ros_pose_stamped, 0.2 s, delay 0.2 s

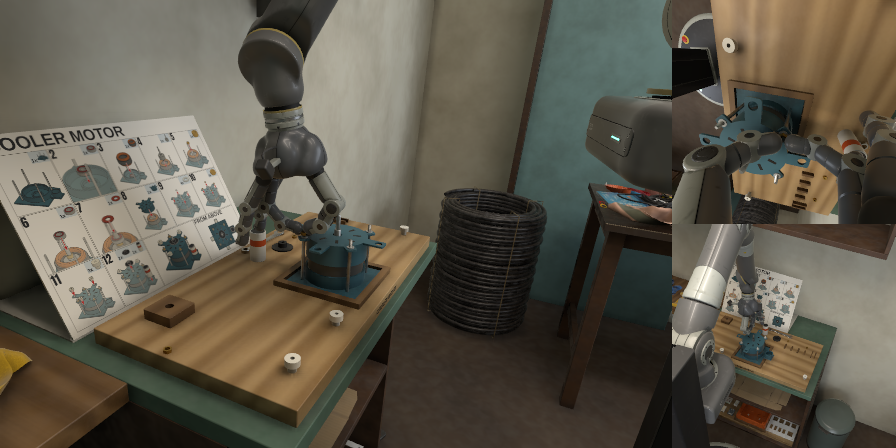R 559 0 119, -15 -12 -98, 99 -3 -15, 2, tips 0 -15 158, 30 101 173, 0 11 160, -30 101 173. Camera 305 635 379, 28 -90 -34, -95 -32 6
pose: {position: {x: 0.5590, y: 0.0004, z: 0.1187}, orientation: {x: -0.713, y: -0.695, z: 0.096, w: 0.011}}
gripper: {position: 0.0025}
thumb: {thumb_x: 0.0000, thumb_y: -0.0147, thumb_z: 0.1584}
index: {index_x: 0.0303, index_y: 0.1013, index_z: 0.1730}
middle: {middle_x: 0.0000, middle_y: 0.0111, middle_z: 0.1600}
ring: {ring_x: -0.0303, ring_y: 0.1012, ring_z: 0.1734}

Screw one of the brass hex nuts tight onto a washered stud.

pose: {position: {x: 0.5583, y: -0.0009, z: 0.1186}, orientation: {x: -0.944, y: -0.315, z: 0.091, w: -0.035}}
gripper: {position: 0.0000}
thumb: {thumb_x: 0.0000, thumb_y: -0.0057, thumb_z: 0.1526}
index: {index_x: 0.0303, index_y: 0.0949, index_z: 0.1756}
middle: {middle_x: 0.0000, middle_y: -0.0013, middle_z: 0.1529}
ring: {ring_x: -0.0303, ring_y: 0.0962, ring_z: 0.1764}
